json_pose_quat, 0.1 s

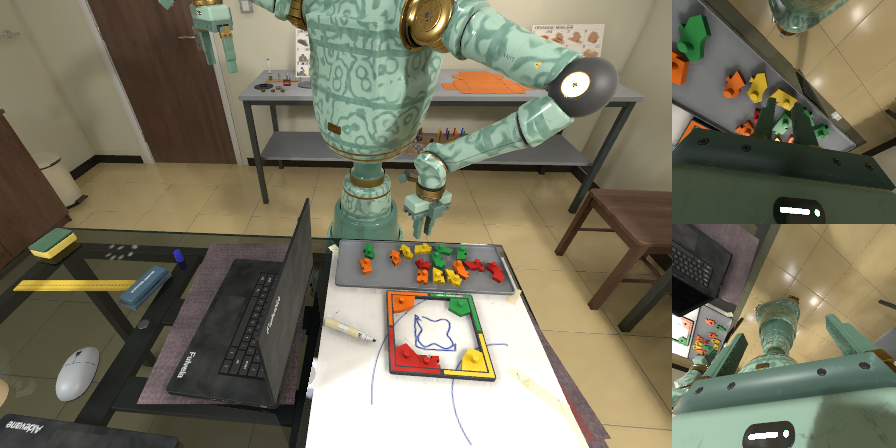R 386 -144 1207, 0 0 -100, 0 -100 0, 110. L 133 343 819, 0 1 -100, -96 28 0, 24. Base. Camera 734 708 1390, -49 -60 -63, -76 65 -3
{"right": {"position": [0.386, -0.144, 1.207], "rotation": [0.000, 1.000, 0.000, 0.000], "gripper": 0.110}, "left": {"position": [0.133, 0.343, 0.819], "rotation": [0.003, -0.601, 0.799, 0.002], "gripper": 0.024}, "base": [0.000, 0.000, 0.000]}

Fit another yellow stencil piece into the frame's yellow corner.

{"left": {"position": [0.125, 0.337, 0.808], "rotation": [0.002, -0.601, 0.799, 0.003]}}
